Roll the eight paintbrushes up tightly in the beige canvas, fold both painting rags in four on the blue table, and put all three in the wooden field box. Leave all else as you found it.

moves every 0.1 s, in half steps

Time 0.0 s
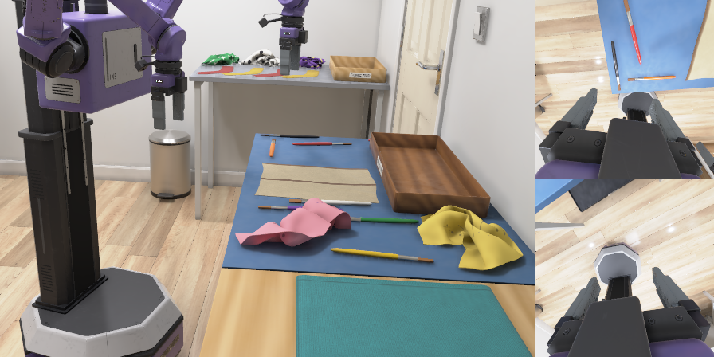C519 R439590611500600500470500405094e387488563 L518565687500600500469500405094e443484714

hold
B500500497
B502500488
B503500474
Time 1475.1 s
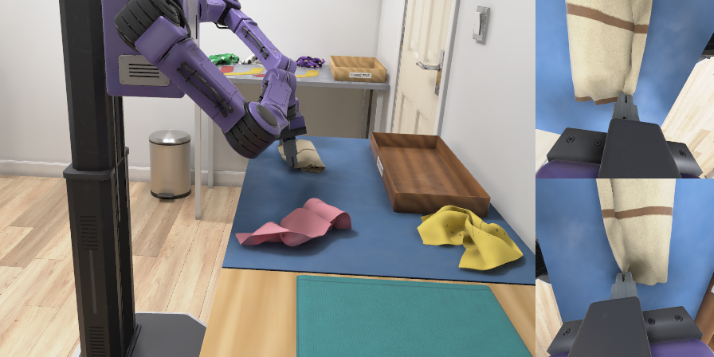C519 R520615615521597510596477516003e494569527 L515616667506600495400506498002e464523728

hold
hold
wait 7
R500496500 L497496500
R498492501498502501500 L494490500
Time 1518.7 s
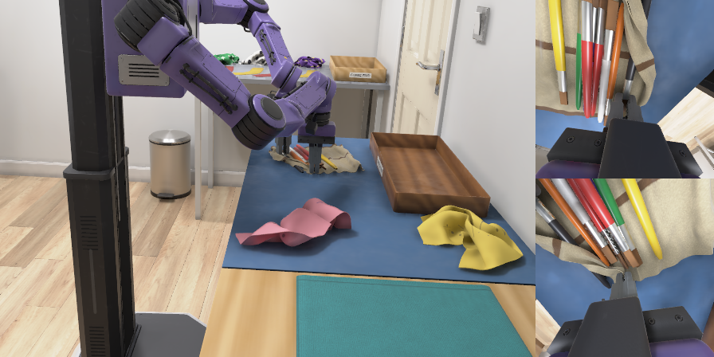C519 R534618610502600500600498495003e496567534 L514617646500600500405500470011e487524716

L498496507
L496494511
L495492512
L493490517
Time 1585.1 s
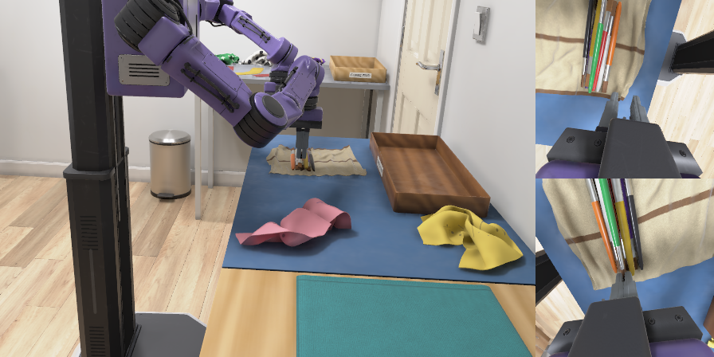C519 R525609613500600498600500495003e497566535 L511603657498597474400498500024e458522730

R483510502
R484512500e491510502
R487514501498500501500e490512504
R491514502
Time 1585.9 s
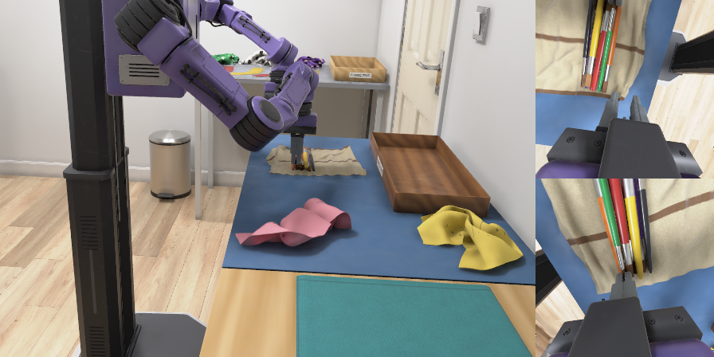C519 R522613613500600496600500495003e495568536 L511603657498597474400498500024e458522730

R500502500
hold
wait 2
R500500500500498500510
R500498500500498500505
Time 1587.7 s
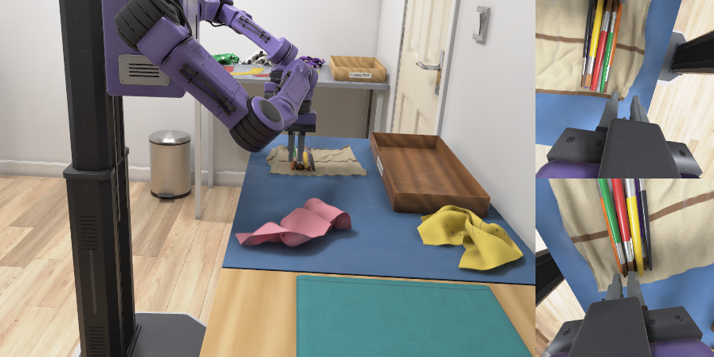C519 R521611612500600500600500496014e495568533 L511603657498597474400498500024e458522730

R481470487510498499503e492506470
R474474488510498499500
R471476488511496501500
R468480488513496499500
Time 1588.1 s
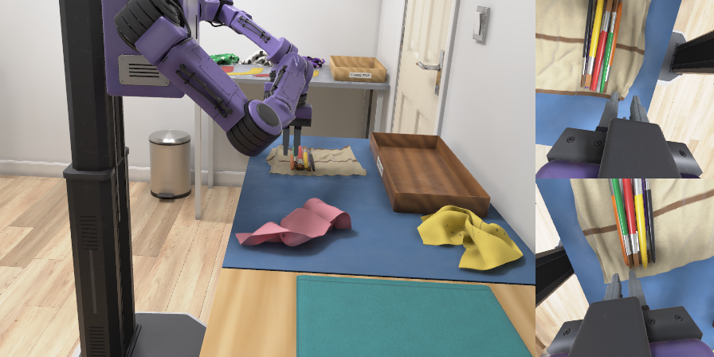C519 R518606610501600506600499497017e494568528 L510603657498597474400498500024e458522730

R465484488513498499504
R464490489513498499500e477514467
R462492490513498499503e474516470
R467496492513496499500e471518472
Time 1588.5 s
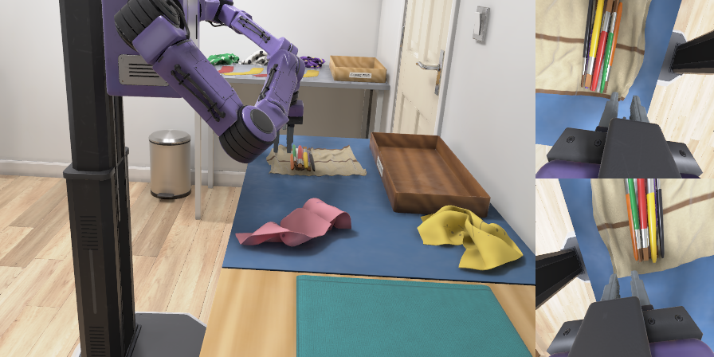C519 R512604608501599513600499499024e491570522 L511603657498597474400498500024e458522730

R471498494513496499500e474516473
R478500496510498499500e477512480
R485502498507498499500
hold
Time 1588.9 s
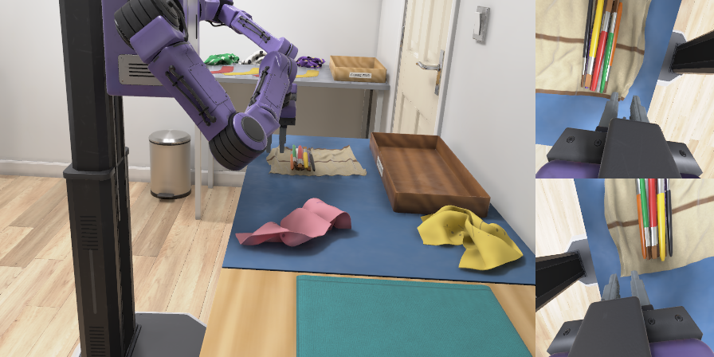C519 R507604607502598520600498500024e487573518 L511603657498597474400498500024e458522730

hold
hold
hold
R500502500 L497502500
R500502500498502501500 L494504500503500500500
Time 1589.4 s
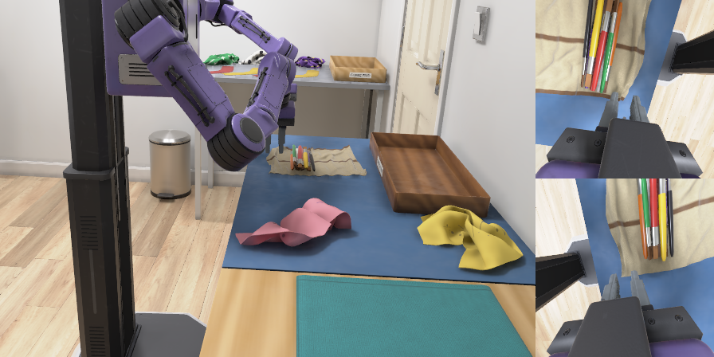C519 R507604607502598521600498501024e486573518 L510603657498597474400498500024e458522730

R500506500 L492508499504502502500
R500508500496502501500 L487510501508504503500
R498514501493502501500 L486514502511504504500
R500516503493504501497 L486516502511504504500
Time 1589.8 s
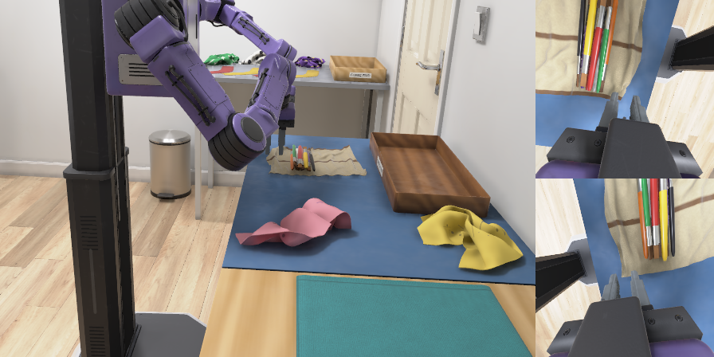C519 R507605607501598518600499500024e487573518 L509604657497597478400497501024e460522730

R498518504493504501500 L486520502511506504500
R498518504493504501500 L486522502511506504500
R498520504493504501500e500506516 L487524501511506504500
R500520503492504499500e500506516 L487526501511506504500
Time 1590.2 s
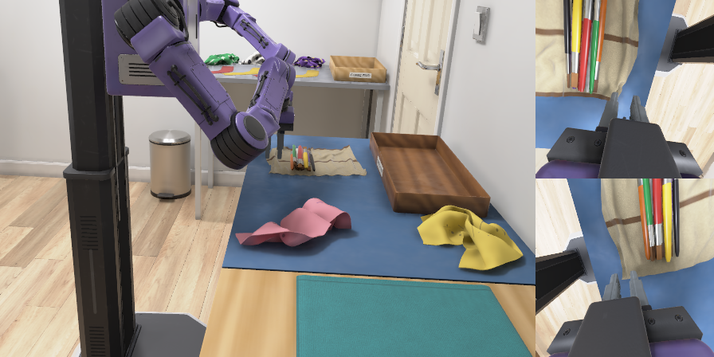C519 R507608608501599514600499497021e488573521 L506608658494599484400494504024e464522729

R497522503493504501500e498508515 L490528501511506504500
R497522503493504501500 L493528501511506504497
R497522503493504501500 L496528501511504504497
R500524503493504501497 L498528501511504504500
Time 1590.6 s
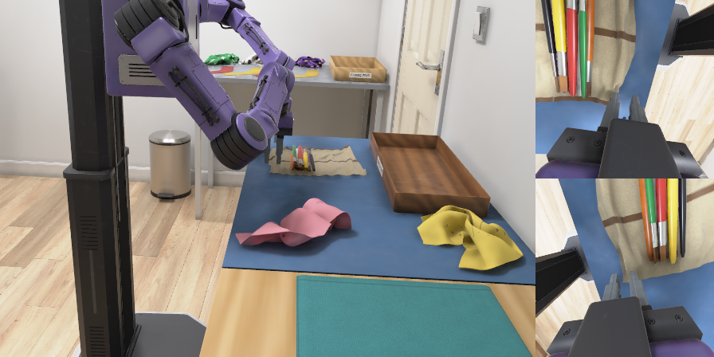C519 R506612609501600510600500495021e487574523 L505613658491599491401492507021e469523727

R500522503493502501500 L500528500510504502500
R498522501493502501500 L500526500510506502500
R498520501494502500500 L501522502507504502500
R498520501494504500500e494506511 L503514500507504502500
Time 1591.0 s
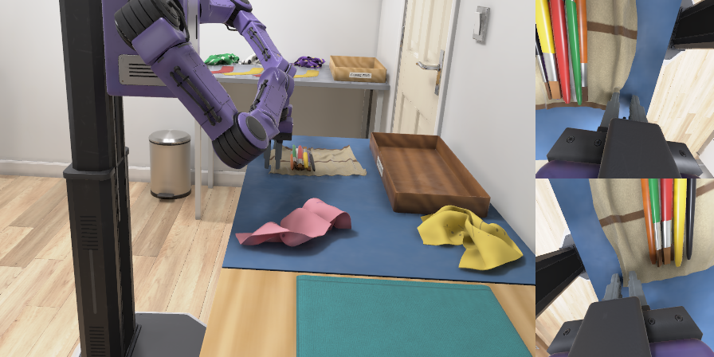C519 R506616609500600505600500493018e488574525 L505617658489599497401490509021e474524724

R498516501 L500508500
R500510500 L497502500e500506500
R500506500 L492502499
L489502499
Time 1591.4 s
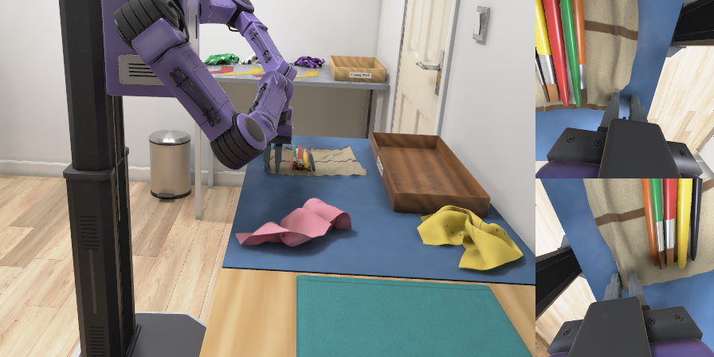C519 R506618609501600504600500492018e487575526 L505618658489599499401489510021e475525724

L487502501
L487502501
L487502501
L486502499
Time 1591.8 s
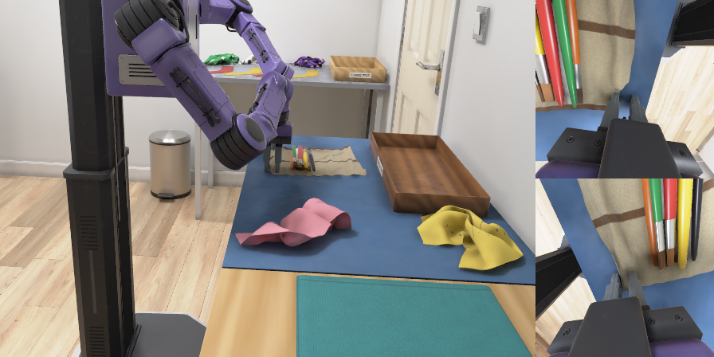C519 R506618609501600504600500492018e487575526 L503618658489599499401489510021e474525724

L487502501
L490500501
L496496501499500498500
L501492502499500496500
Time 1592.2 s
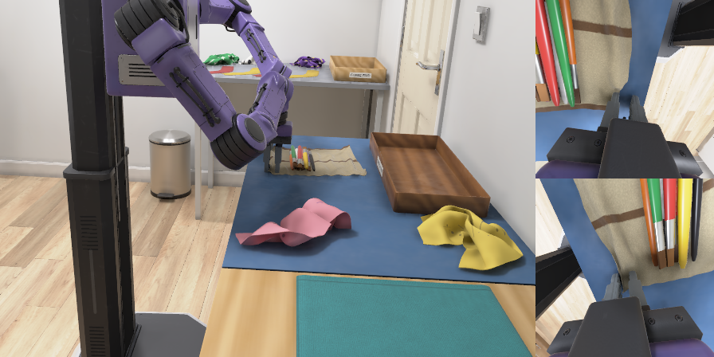C519 R506618609501600504600500492018e487575526 L501618658489599499401490510021e473525725

L508490501499500493500
L513488499501500492500
L514492498501500492500
L510494499499500493500
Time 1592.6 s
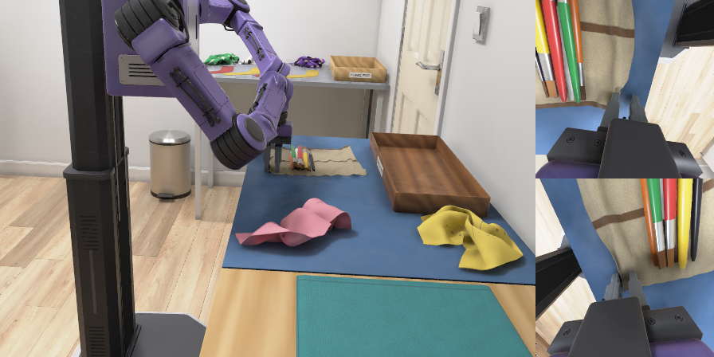C519 R506618609501600504600500492018e487575526 L503616658494600498401494510021e472524725

hold
L502498499
hold
hold
hold
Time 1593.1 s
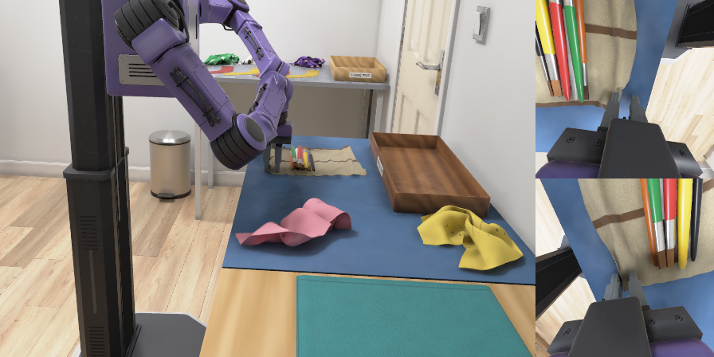C519 R506618609501600504600500492018e487575526 L504616658496600498401496510021e471524726

L500500500
L500500500502500499500
L500502500500502497500
L500504497500504497500
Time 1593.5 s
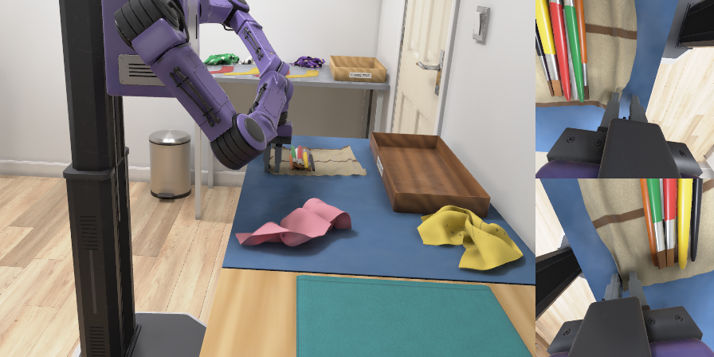C519 R506618609501600504600500492018e487575526 L504616658496600498401497510021e471524726

L500508494499506496500
L502508493500508494500
L503508495500510494500
L506506495500510494500
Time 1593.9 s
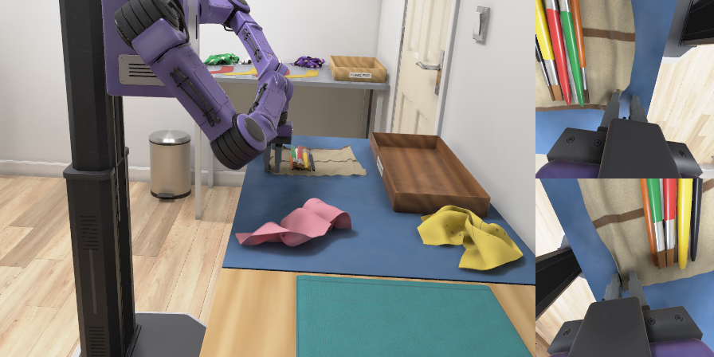C519 R506618609501600504600500492018e487575526 L504617657499600498401499513021e472525725

L509504498499508496500
L511504498
L513504499
L510504499
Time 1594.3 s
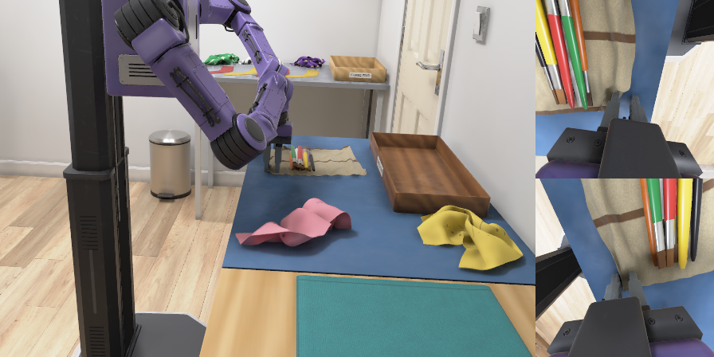C519 R506618609501600504600500492018e487575526 L506618656501600498402501518021e473525725

hold
L503502500
hold
hold
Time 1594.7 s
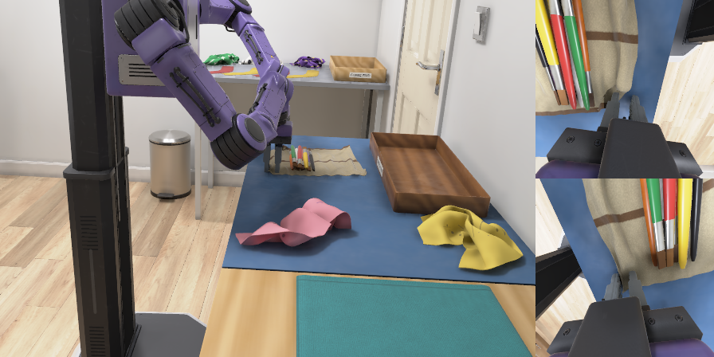C519 R506618609501600504600500492018e487575526 L506618656501600498402501518021e473525724

hold
R502500499500500500495 L502500499500500500495
hold
R503500500500500500496 L503500500500500500496
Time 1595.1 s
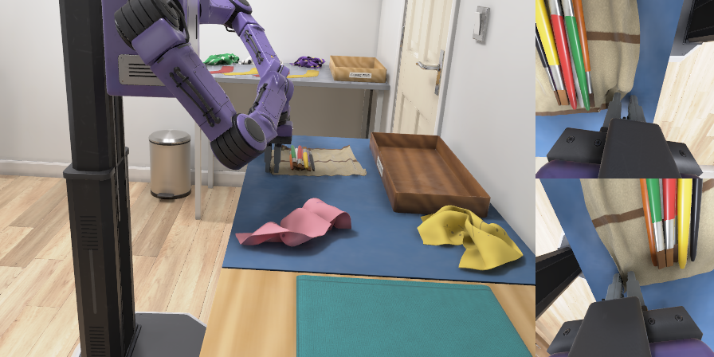C519 R506618609501600504600500492013e487575526 L507618656501600498402501518016e473525724

R503500500500500500497 L503500500
R503500500500500500497 L504500499500500500497
R504502499500500500497 L504500499
R504502499 L504500499500500500497
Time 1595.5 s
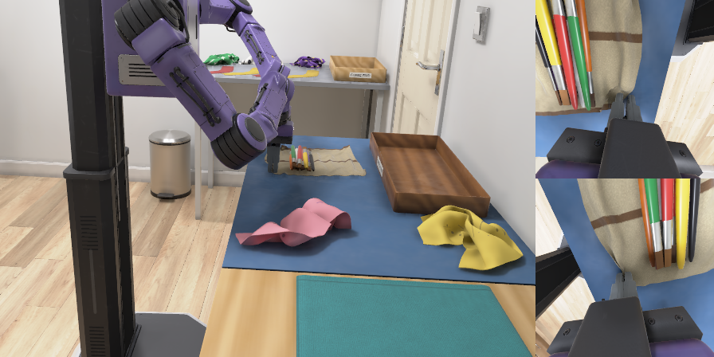C519 R507618609501600504600500492003e487575526 L507618656501600498402501518009e474525724

R504502499500500500497
hold
hold
R500502500498500501505
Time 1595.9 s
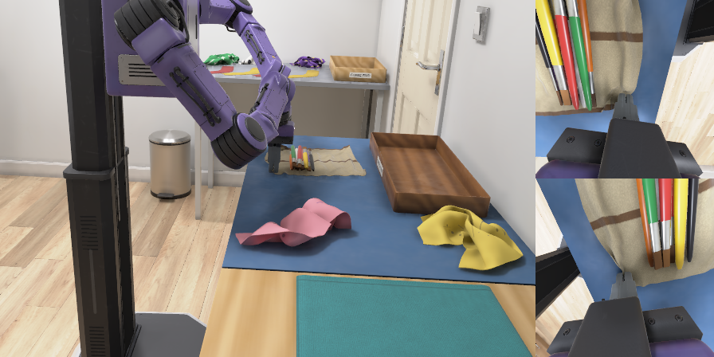C519 R507618609501600504600500492003e487575526 L507618656501600498402501518001e474525724

hold
hold
R502502499500500500500
hold
hold
R500502500
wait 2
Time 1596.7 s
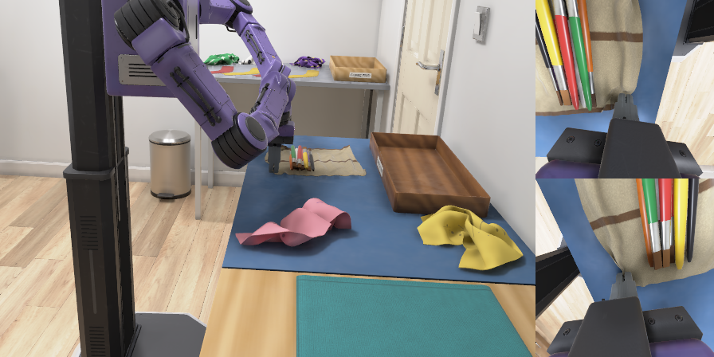C519 R507618609500600504600500492003e488574526 L507618656501600498402501518001e474525724

L500500500501498510500
L497502500502494517500
L497502500502494517500
L494502500
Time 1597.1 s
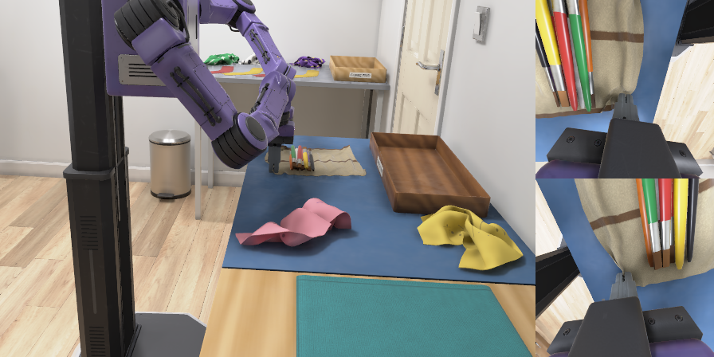C519 R507618609500600504600500492003e488574526 L507618656494600498401495516001e476524723

L490502501501496504500
L486502502
L483502502
L483502502500498500500
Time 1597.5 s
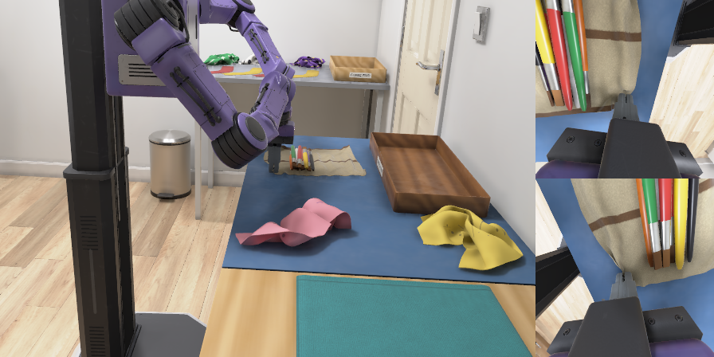C519 R507618609500600504600500492003e488574526 L505618656493600499401493514001e476524723

L482502500
L483502502500498500497
L483502502
L483502502500498500500
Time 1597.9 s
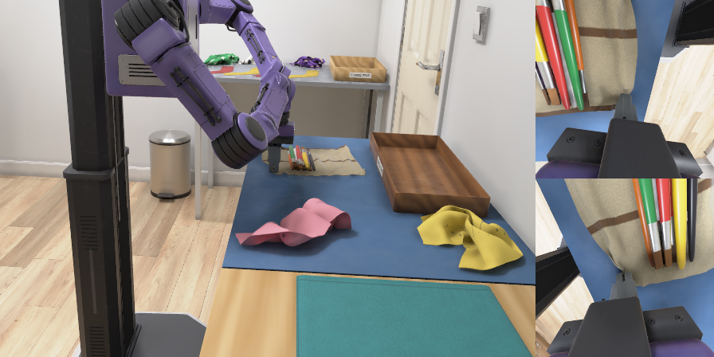C519 R507618609500600504600500492003e488574526 L502618656493600498401493513000e474524724

L483502499
L484502500501498502500e491506505
L487502501
L490502501500498500510
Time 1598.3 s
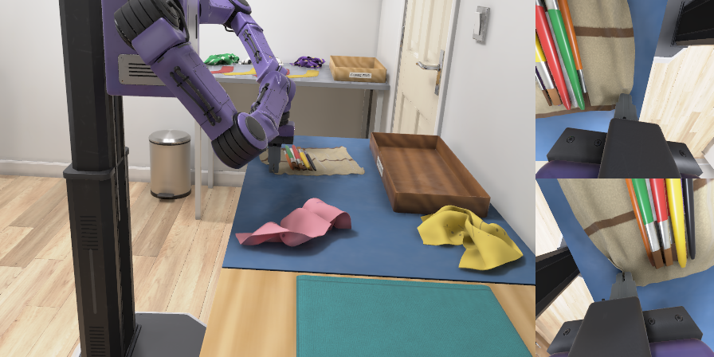C519 R507618609500600504600500492003e487574526 L500618656493600499401493512000e473525725

L494498500499498498507
L498494501499498496500
L503488503500500494507
L505484503499500493515
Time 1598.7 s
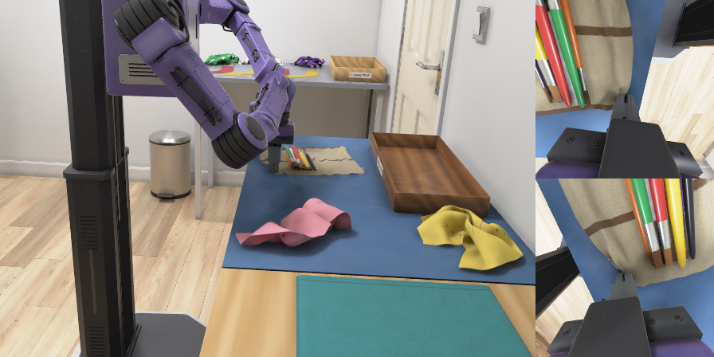C519 R507618609500600504600500492003e487574526 L500617657495600498401495511004e471525726

L510482502499500493500
L513482502499500493520
L515486502
L515490502500500497500
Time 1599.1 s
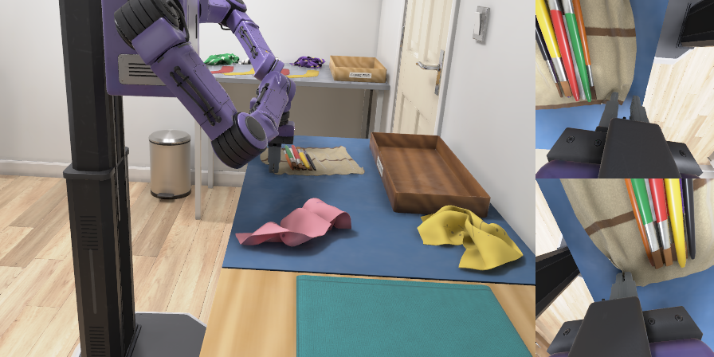C519 R507618609500600504600500492003e487574526 L502614657499600498401499511024e469524727

L511494501
hold
hold
hold
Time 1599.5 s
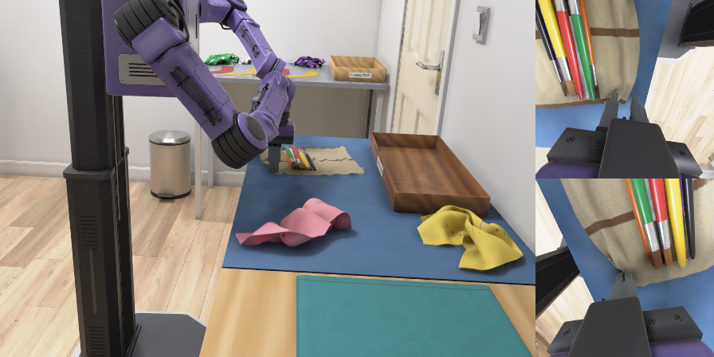C519 R507618609500600504600500492003e487574526 L503614657499600498401499511024e469524726

L500500500500502500500
L500502500500504500500
L498504501500506500500
L497508500500508500503
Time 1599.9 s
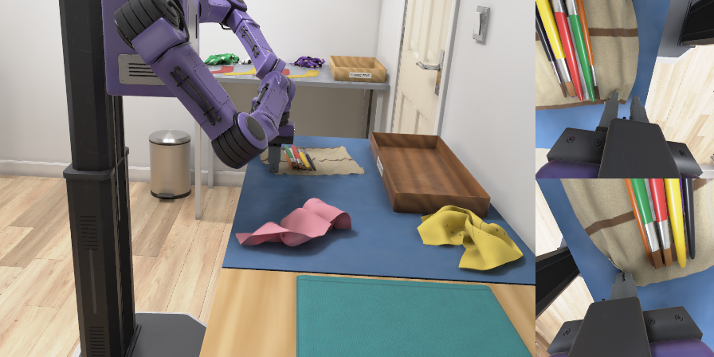C519 R507618609500600504600500492003e487574526 L503614657499600498401499513024e469524726

L496510498500508500503
L496514498500508500500
L496516498500508500500
L497516500499508498500
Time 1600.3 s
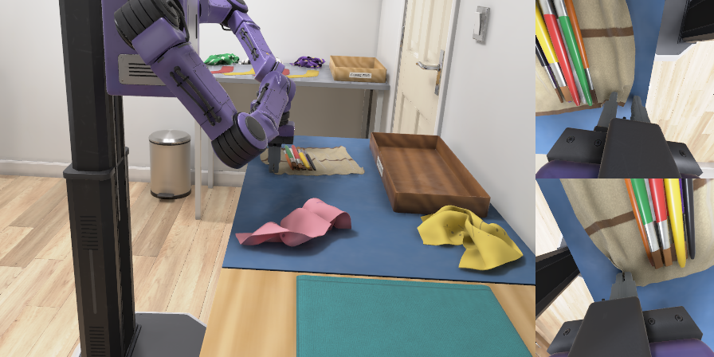C519 R507618609500600504600500492003e487574526 L502617657499600498402499518027e470524726

L497514500499508498500
L498512501
L499508498500504500500
hold
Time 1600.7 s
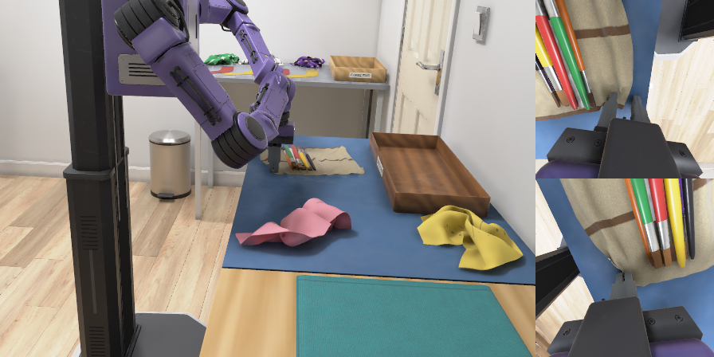C519 R507618609500600504600500492003e487574526 L502618657499600498402500521027e470525726

hold
hold
hold
L500500500500500500496
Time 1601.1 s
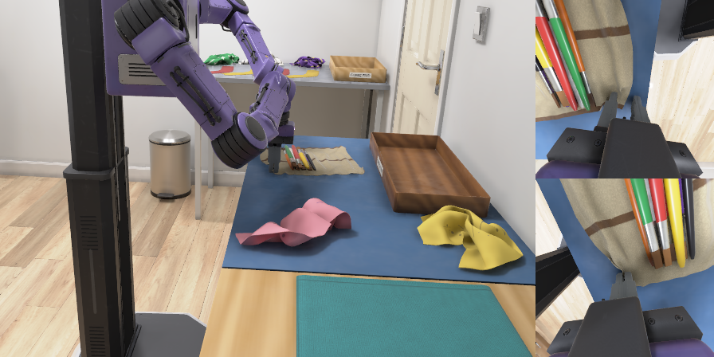C519 R507618609500600504600500492003e487574526 L502618657499600498402500522027e471525726

hold
L500502500500500500496
hold
L501502502500500500496
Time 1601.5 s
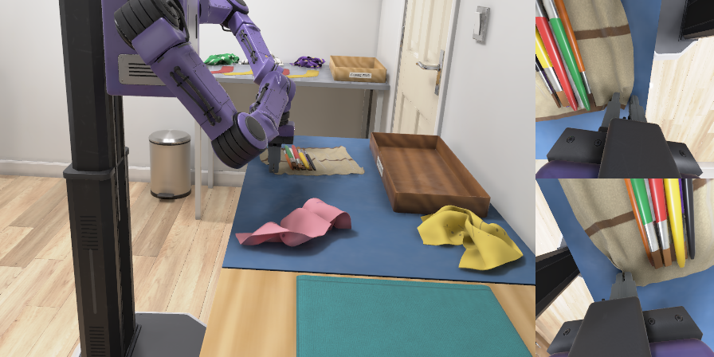C519 R507618609500600504600500492003e487574526 L502618657500600498402500522015e471525726

hold
L501500502500500500496
hold
L500500500500500500497
